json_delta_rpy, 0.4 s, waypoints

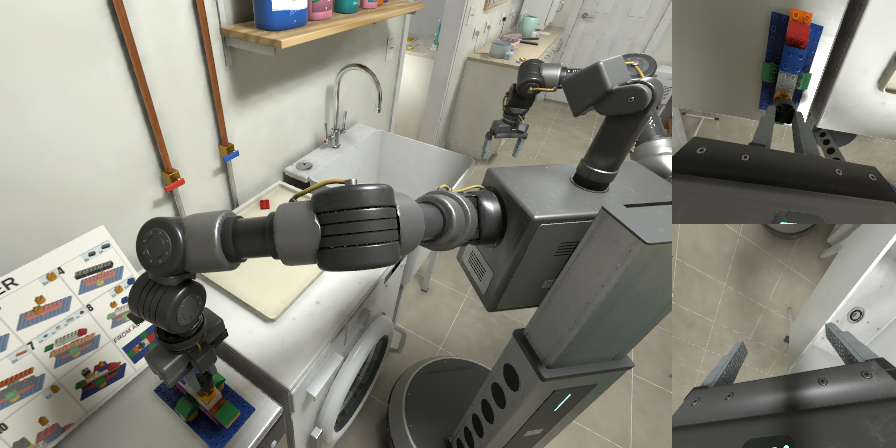R 576 -172 143, 0 0 -100, 0 100 0, 110. L -126 761 136, 1 -1 -100, 72 -70 1, 25. Base. Camera -460 598 733, 76 -14 -63, -15 -99 3

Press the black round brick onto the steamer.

{"right": {"position": {"x": 0.3, "y": -0.5, "z": -0.2}}, "left": {"position": {"x": -1.2, "y": 2.0, "z": -2.2}, "rotation": {"roll": 0.6, "pitch": 0.0, "yaw": 0.1}, "grip": 0.00}}
